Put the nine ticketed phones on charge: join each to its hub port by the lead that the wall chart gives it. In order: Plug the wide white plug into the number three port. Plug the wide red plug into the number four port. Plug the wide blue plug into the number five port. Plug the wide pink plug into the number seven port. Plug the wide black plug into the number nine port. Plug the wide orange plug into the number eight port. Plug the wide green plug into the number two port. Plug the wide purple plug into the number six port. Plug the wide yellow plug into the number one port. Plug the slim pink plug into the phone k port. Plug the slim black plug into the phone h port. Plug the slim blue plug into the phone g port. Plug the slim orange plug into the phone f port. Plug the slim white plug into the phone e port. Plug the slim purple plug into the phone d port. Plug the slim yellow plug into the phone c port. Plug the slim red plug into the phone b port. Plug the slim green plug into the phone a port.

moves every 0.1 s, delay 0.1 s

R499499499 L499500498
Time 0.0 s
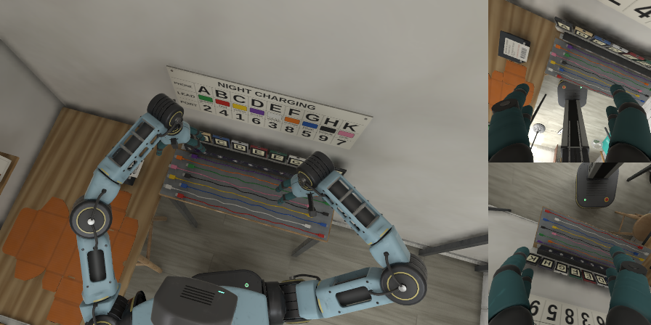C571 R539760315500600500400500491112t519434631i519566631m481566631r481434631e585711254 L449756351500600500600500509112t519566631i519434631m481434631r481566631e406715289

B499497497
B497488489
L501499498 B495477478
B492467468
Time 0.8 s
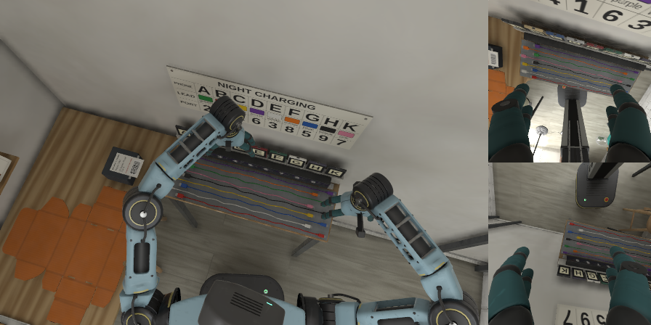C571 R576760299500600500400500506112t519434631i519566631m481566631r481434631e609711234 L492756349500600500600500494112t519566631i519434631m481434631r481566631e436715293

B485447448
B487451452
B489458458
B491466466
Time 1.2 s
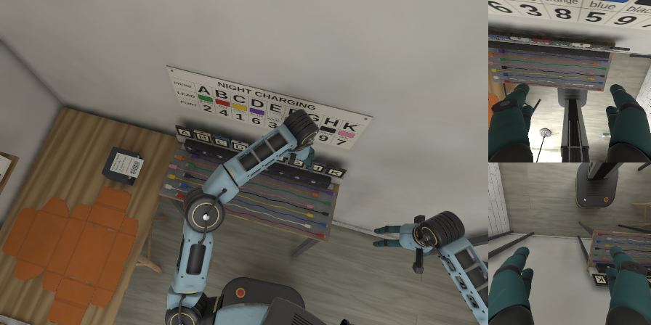C571 R610760277499600500402499521112t519434631i519566631m481566631r481434631e633711208 L535756339499600500598501479112t519566631i519434631m481434631r481566631e471715293

B493475476
B496485486
hold
hold
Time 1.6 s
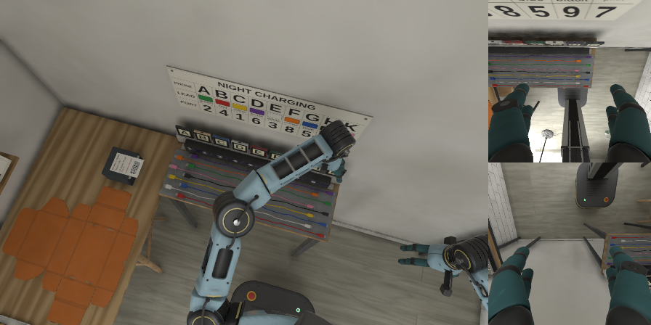C571 R623760267500600500404500527112t519434631i519566631m481566631r481434631e643710194 L552756333499600500596501473112t519566631i519434631m481434631r481566631e489715291

hold
hold
hold
hold
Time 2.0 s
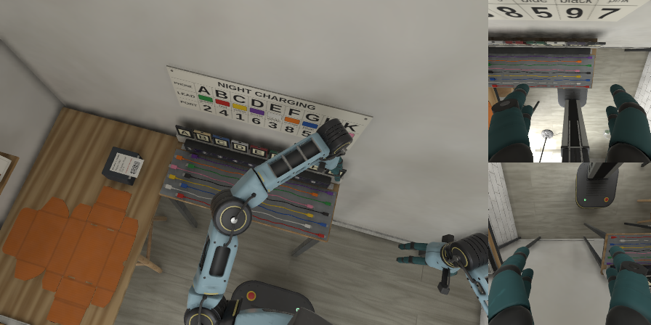C571 R622760268500600500404500527112t519434631i519566631m481566631r481434631e643710194 L551756334500600500596500473112t519566631i519434631m481434631r481566631e489715291

hold
hold
hold
hold
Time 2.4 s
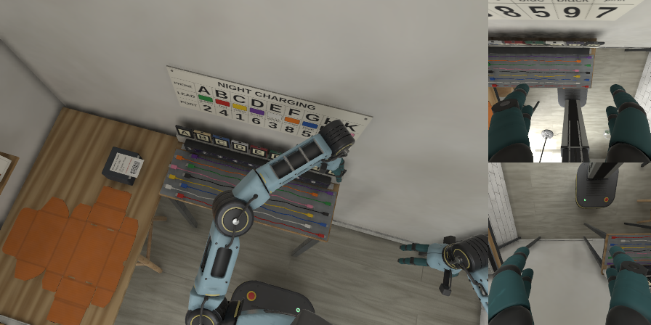C571 R623760267500600500404500527112t519434631i519566631m481566631r481434631e643711194 L552756334500600500596500473112t519566631i519434631m481434631r481566631e489715291

hold
hold
R500498499502500499500 Lt500495500i500505500m500505500r500495500
R501497500504500499500
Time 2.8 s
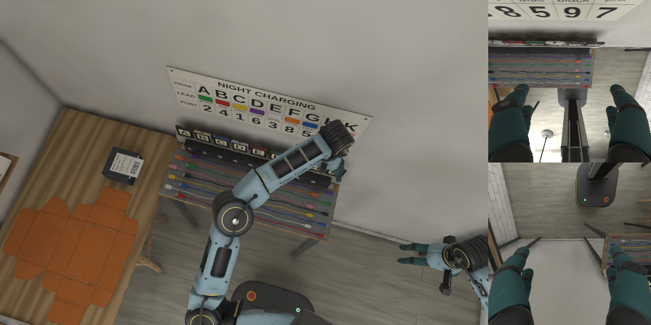C571 R623760267500600500404500527112t519434631i519566631m481566631r481434631e643711194 L552756333500600500596500473112t519566631i519434631m481434631r481566631e489715291

R504495500508500498500 Lt500495500i500505500m500505500r500495500
R508493500511500497500 Lt500495500i500505500m500505500r500495500
R512490501515500495500 Lt500495500i500505500m500505500r500495500
R514488501518500494500 Lt500495500r500495500
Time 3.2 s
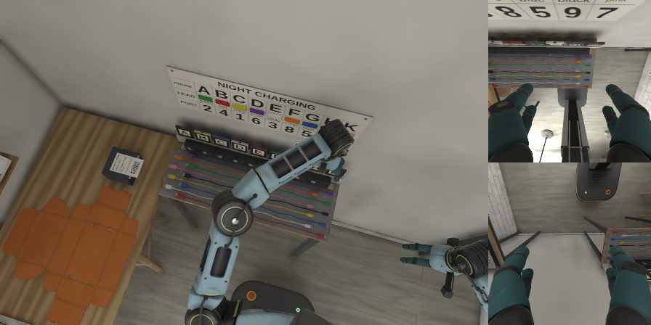C571 R624758268501600507404500527112t519434631i519566631m481566631r481434631e644713191 L551756334500600500596500473104t519560631i519440631m481440631r481560631e489715291

R515487502521500494500 Lt500496500i500504500m500504500r500496500
R515487502521500494500 Lt500496500i500504500m500504500r500496500
R516488502521500494500e519560495 Lt500496500i500504500m500504500r500496500
R515488503521500493500e522579514 Lt500496500i500504500m500504500r500496500
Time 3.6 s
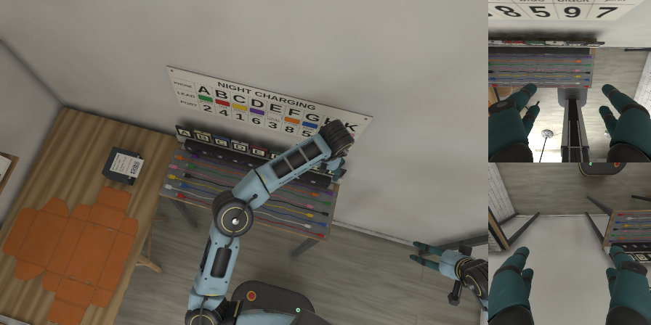C571 R630754269508595531404499527112t519434631i519566631m481566631r481434631e649724184 L552756333500600500596500473092t519554631i519445631m481445631r481554631e489715291

R513489504520500493500e519586531 Lt500496500i500504500m500504500r500496500
R512490503517501494500 Lt500496500i500504500m500504500r500496500
R509492502513501496500 Lt500496500i500504500m500504500r500496500
R506495500509501497500 Lt500495500i500504500m500504500r500496500
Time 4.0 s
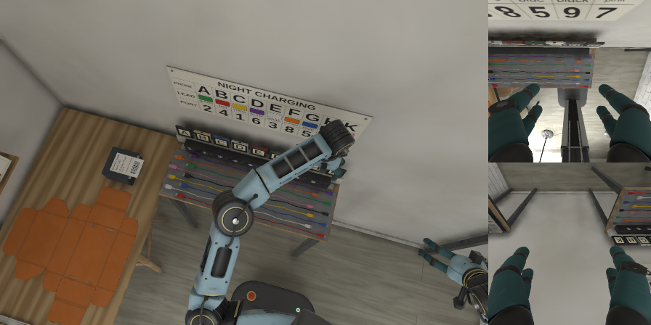C571 R635751271513586550404500526112t519434631i519566631m481566631r481434631e655750190 L552756334500600500596500473083t519549631i519450631m481450631r481550631e489715291

Lt500495500i500504500m500504500r500496500
Lt500495500i500504500m500504500r500496500
Lt500495500i500504500m500504500r500496500
Lt500495500i500504500m500504500r500495500
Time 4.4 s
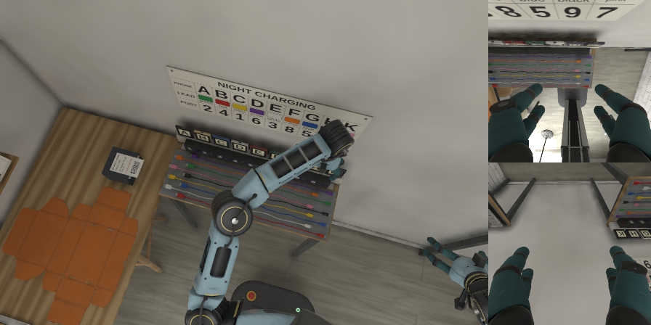C571 R636750271515582555404500527112t519434631i519566631m481566631r481434631e655759194 L551756334500600500596500473073t519543631i519454631m481454631r481546631e489714291

Lt500495500i500504500m500504500r500495500
Lt500495500i500505500m500505500r500495500
Lt500495500r500495500
Lt500495500i500505500m500505500r500495500
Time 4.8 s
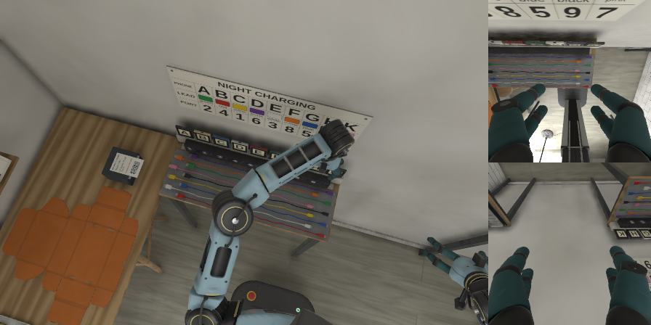C571 R637750271515582555404500527112t519434631i519566631m481566631r481434631e655759194 L552756334500600500596500473063t519537631i519458631m481458631r481541631e489715291

R498499498 L497499498t500495500i500505500m500505500r500495500
R497498498 Lt500495500i500505500m500505500r500495500
L497499498t500495500i500505500m500505500r500495500
Lt500495500i500505500m500505500r500495500
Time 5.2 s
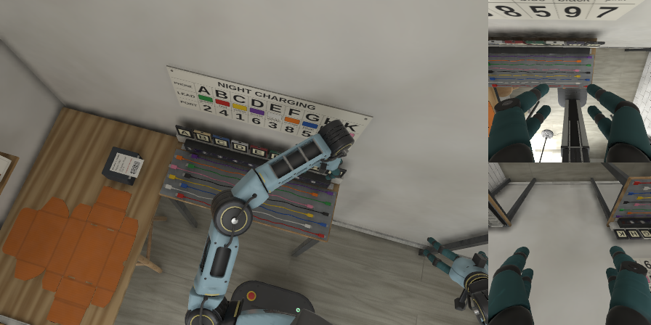C571 R636749271515582555404500527112t519434631i519566631m481566631r481434631e655759194 L551756333500600500596500473052t519531631i519463631m481463631r481536631e489714291

Lt500495500i500505500m500505500r500495500
Lt500495500i500505500m500505500r500495500
Lt500495500i500505500m500505500r500495500
Lt500494500i500505500m500505500r500495500
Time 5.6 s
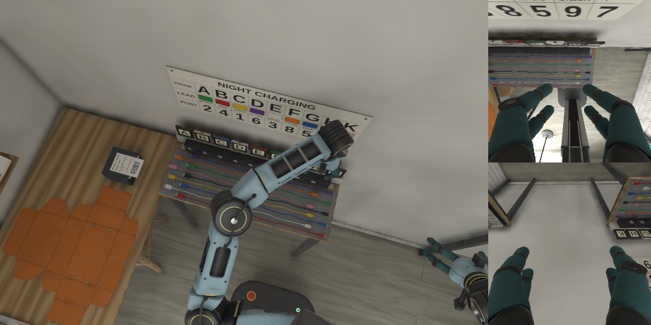C571 R636749271515582555404500527112t519434631i519566631m481566631r481434631e655758194 L551756333500600500596500473042t519526631i519468631m481468631r481531631e488714291

Lt500495500i500505500m500505500r500495500
Lt500494500i500506500m500506500r500494500
Lt500494500i500506500m500506500r500494500
L501501498499500498500t500494500i500506500m500506500r500494500
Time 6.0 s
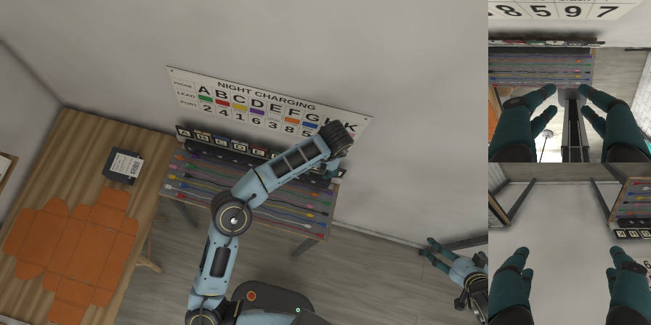C571 R636749271515582555404500527112t519434631i519566631m481566631r481434631e655758194 L551756333500600500596500473029t519519631i519474631m481474631r481525631e488714291

L507503496498500494500t500494500i500506500m500506500r500494500
L515505493496500487500t500494500i500506500m500506500r500494500
L525506489493500480500t500495500i500506500m500506500r500494500e491507505
L535504484489499473500i500506500m500506500r500494500e487509506
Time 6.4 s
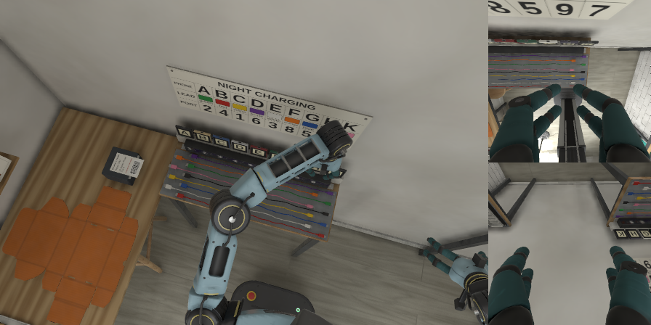C571 R636749271515582555404500527112t519434631i519566631m481566631r481434631e655758194 L555757332508600497596492473015t519512631i519481631m481481631r481518631e488715291

L544499480485496466500i500506500m500506500r500494500e483510507
L551489477482493459500i500506500m500506500r500494500e478513510
L553476477477488453500i500503500m500503500r500498500e473515511
L551462479472482449500t500496498i500506497m500506497r500494497e468518512
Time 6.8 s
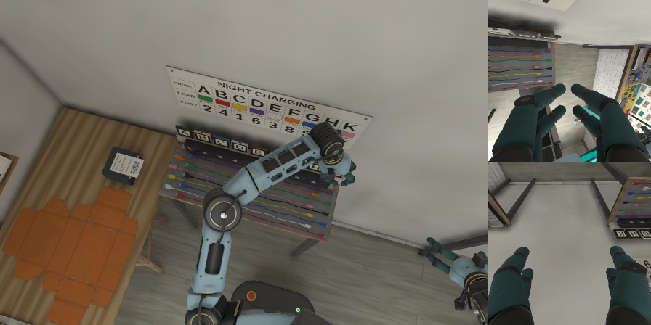C571 R636749271515582555404500527112t519434631i519566631m481566631r481434631e655758194 L570756326543589483587455481006t519509631i519487631m481487631r481511631e483718294

L545446488466476446500t500501500i500503500m500503500r500499500e464521511
L533433501461469446500t500501500i500502500m500502500r500499500e461524510
L517426519455463447500e458526508
L497429538449457450500e456528506
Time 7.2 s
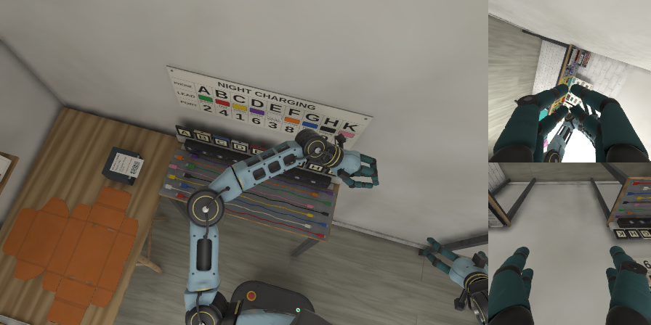C571 R636749271515582555404500527112t519434631i519566631m481566631r481434631e655758194 L586739322587543477548416524003t519509631i519491631m481491631r481509631e473723297

L475443557443453455500e454530503
L454465571438450462500e453530499
L437495576433448470500e454531496
L424528571430447478500e454530492
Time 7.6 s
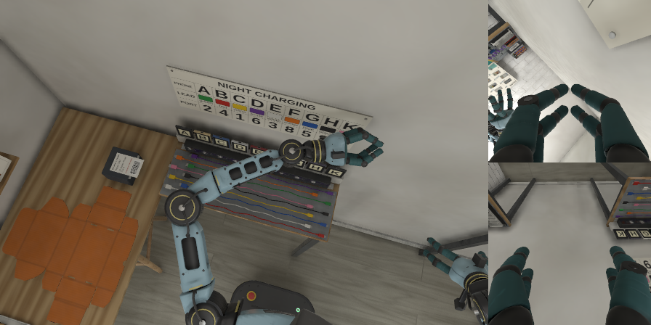C571 R636749271515582555404500527112t519434631i519566631m481566631r481434631e655758194 L580720340598493516483441579003t519510631i519491631m481491631r481510631e458730298

L414562556429449488500e454529488
L406589536429450496500e456528485
L397607517430451501500e456528481
L385616501434449505500e457526477
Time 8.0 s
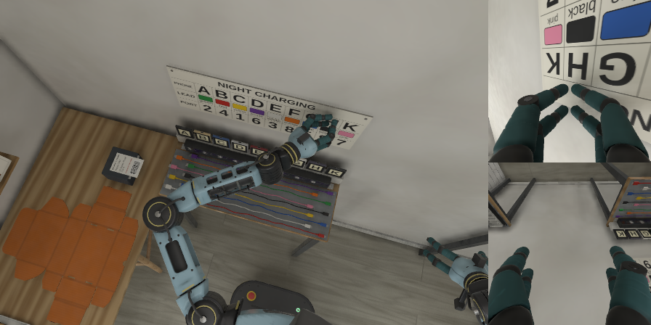C571 R636749271515582555404500527112t519434631i519566631m481566631r481434631e655758194 L553738360574513566433511573003t519510631i519491631m481491631r481510631e443740294

L372614490440445506500e459526474
L363605480449440508500e461522471
L360591469457438509500e465519468
L365573459466439511500e469516468
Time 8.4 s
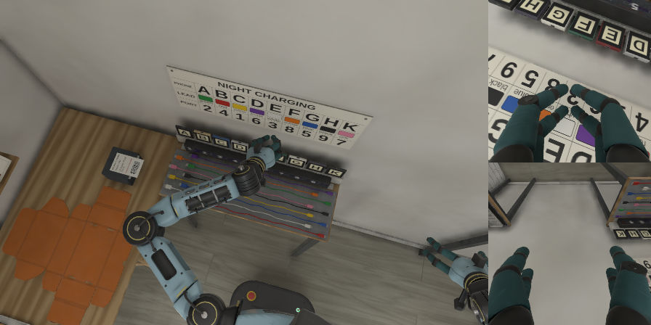C571 R636749271515582555404500527112t519434631i519566631m481566631r481434631e655758194 L512774358529562573407535507003t519510631i519491631m481491631r481510631e429748286

L376556451473443513500e474512470
L391540448479448515500e479507474
L408527449483455515500e484504478
L426517454487462514500
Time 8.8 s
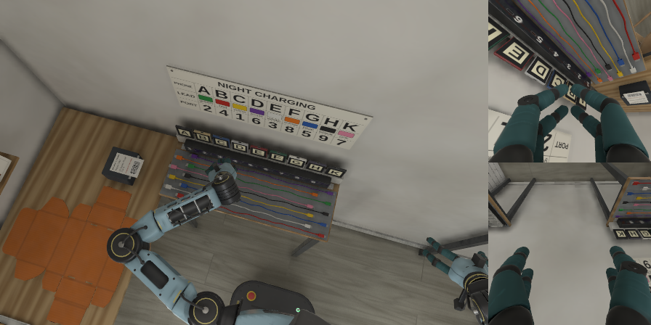C571 R636749271515582555404500527112t519434631i519566631m481566631r481434631e655758194 L477792345486581557415520451003t519510631i519491631m481491631r481510631e419752275

L443509461491470512500
L460504471494479510500
L475502481496487507500
L488500490498493504500
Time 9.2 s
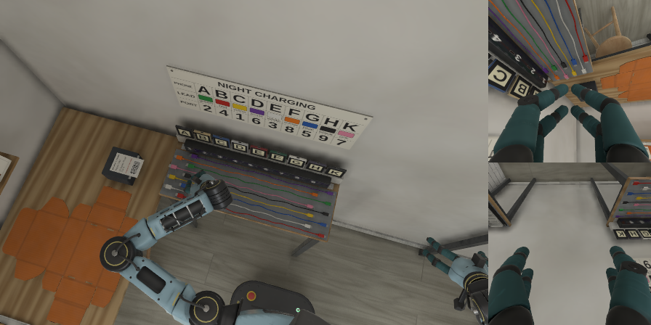C571 R636749271515582555404500527112t519434631i519566631m481566631r481434631e655758194 L456796332459583538436504423003t519510631i519491631m481491631r481510631e415752269

L495500495
hold
hold
hold
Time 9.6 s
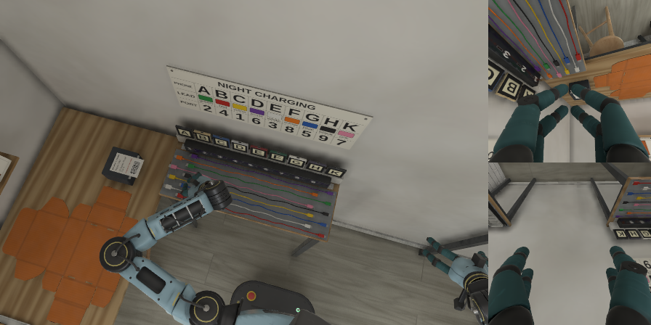C571 R636749271516582555404500527112t519434631i519566631m481566631r481434631e655758194 L453796330454582534441500419003t519510631i519491631m481491631r481510631e415752269

hold
hold
hold
L501500499
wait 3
L496503501500499500500
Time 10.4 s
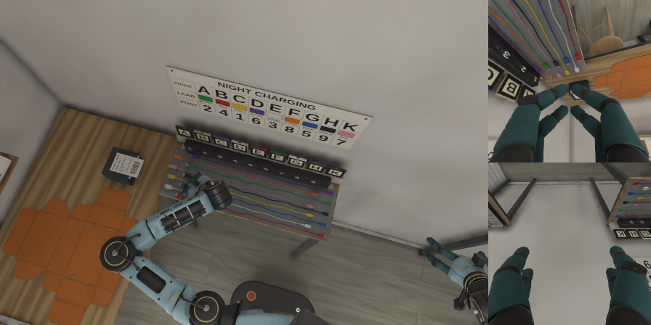C571 R636749271516582555404500527112t519434631i519566631m481566631r481434631e655758194 L453796330453582534441500419003t519510631i519491631m481491631r481510631e415753269

L490509503500497500500
L482518507500495499500
L474527510500492499500
L466535514500490499500
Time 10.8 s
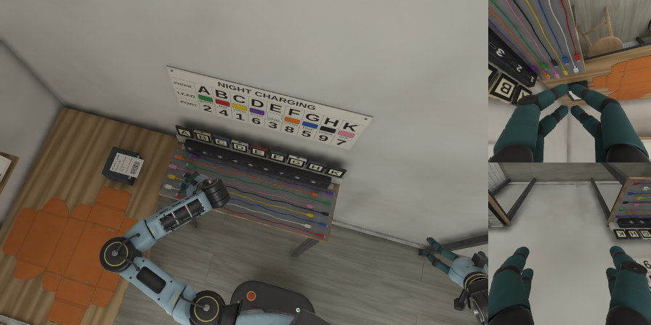C571 R636749271515582555404500527112t519434631i519566631m481566631r481434631e655758194 L450800331453582532444500417003t519510631i519491631m481491631r481510631e414753269

L461541516500488499500
L459544517500487498500
L458545517500487498500
L460542516500488499500
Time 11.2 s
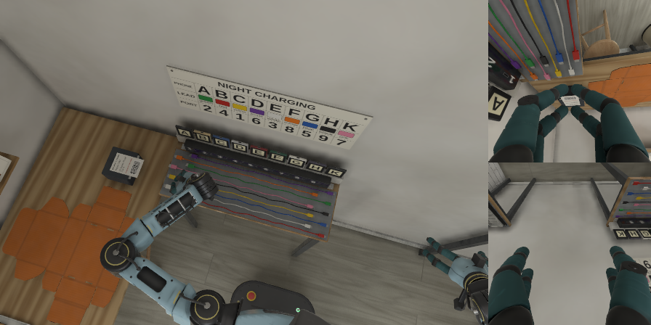C571 R636749271515582555404500527112t519434631i519566631m481566631r481434631e655758194 L440811336450583526454500411003t519510631i519491631m481491631r481510631e414754268

L463538515500489499500
L470530511500491499500
L479522508500494499500
L488513504
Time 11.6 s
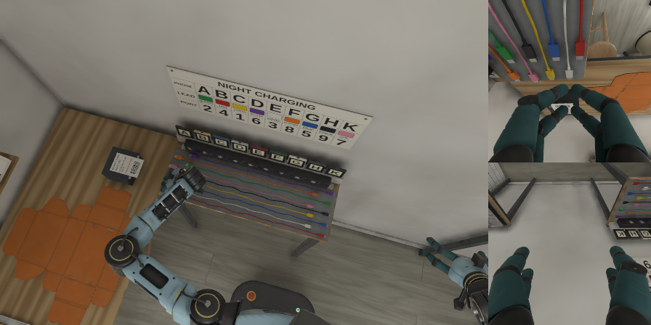C571 R636749271515582555404500527112t519434631i519566631m481566631r481434631e655758194 L427825341448584518467500406003t519510631i519491631m481491631r481510631e415757269

R500500498 L494506501
hold
L499500499501500500500
hold
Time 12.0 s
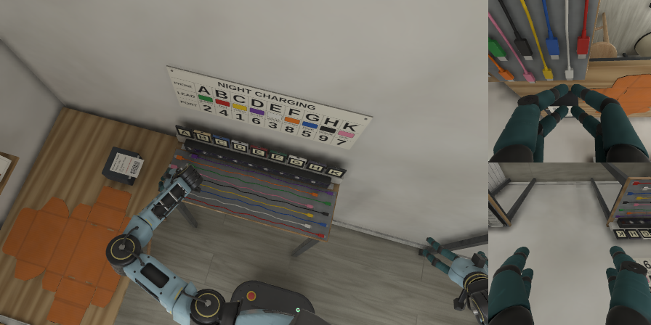C571 R636749271516582555404500527112t519434631i519566631m481566631r481434631e655758194 L425827342448584517469500405003t519510631i519491631m481491631r481510631e416758270

hold
L501503499500499500500
L503508499500498500500
L504516499500497500500
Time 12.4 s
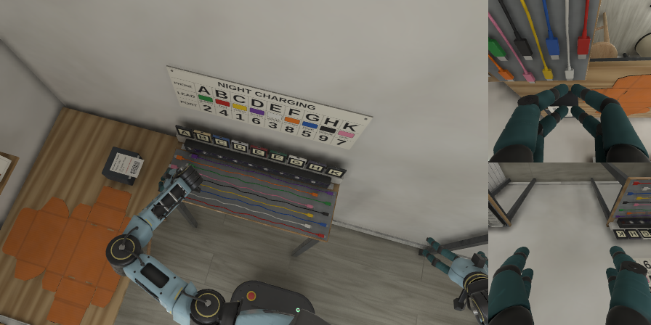C571 R636749271516582555404500527112t519434631i519566631m481566631r481434631e655758194 L425828342448584517469500405003t519510631i519491631m481491631r481510631e416758270

L505521499500497500500
L504522499
L502520499501498500500
L496514500
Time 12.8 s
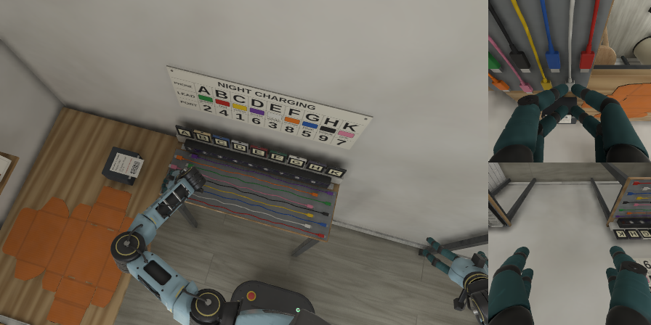C571 R636749271516582555404500527112t519434631i519566631m481566631r481434631e655758194 L426834342448584515472500404003t519510631i519491631m481491631r481510631e418761272

L490508502
L481504504500500501500
L474501506501500502500
L471501507501500503500
